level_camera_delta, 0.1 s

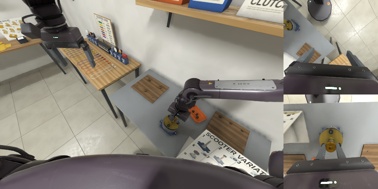R 211 581 249, 1 100 0, -76 0 65, 33. L -258 228 334, 0 100 0, -100 0 5, 110. Base. Camera 758, 0 79 61, 100 0 0

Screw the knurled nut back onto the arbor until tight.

R500504501500500500490 L500500501 B500500500
